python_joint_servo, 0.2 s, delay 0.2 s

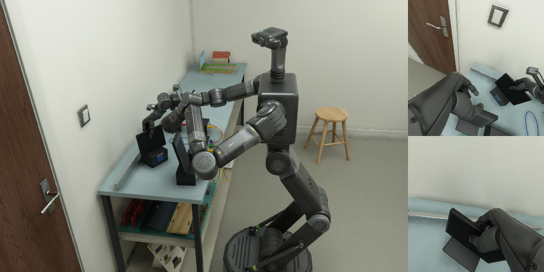R joints 66 12 -55 57 37 -71 63, 673 -89 166, -2 31 -95, 92 -37 -14, 5, tips 17 37 124, 22 59 126, 4 56 125, -12 54 122, -27 53 109. L joints 59 35 -42 121 46 -99 116, 487 98 330, 22 -66 -72, -76 -58 30, 11, tips 15 -28 125, 15 -65 125, 6 -44 75, -10 -40 66, -21 -39 60. Torso joints 366. Base. Camera 18 1538 1078, 18 -86 -47, -98 -18 -5
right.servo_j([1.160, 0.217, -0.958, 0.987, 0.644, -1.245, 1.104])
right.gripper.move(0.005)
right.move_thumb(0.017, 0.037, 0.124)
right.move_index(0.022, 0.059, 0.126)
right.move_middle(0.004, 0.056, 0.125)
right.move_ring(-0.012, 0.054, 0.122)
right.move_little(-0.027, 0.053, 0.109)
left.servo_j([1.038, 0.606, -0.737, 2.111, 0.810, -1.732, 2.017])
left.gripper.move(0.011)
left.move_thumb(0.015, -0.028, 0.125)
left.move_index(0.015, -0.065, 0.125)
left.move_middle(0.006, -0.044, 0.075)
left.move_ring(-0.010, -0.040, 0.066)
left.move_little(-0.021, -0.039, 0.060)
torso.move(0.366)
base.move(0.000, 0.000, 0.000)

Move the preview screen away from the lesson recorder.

right.servo_j([1.216, 0.155, -0.929, 0.770, 0.739, -1.219, 0.980])
right.gripper.move(0.000)
right.move_thumb(0.022, 0.081, 0.097)
right.move_index(0.019, 0.031, 0.113)
right.move_middle(0.005, 0.044, 0.119)
right.move_ring(-0.011, 0.047, 0.119)
right.move_little(-0.027, 0.052, 0.108)
left.servo_j([1.038, 0.605, -0.737, 2.112, 0.809, -1.733, 2.017])
left.move_index(0.015, -0.065, 0.126)
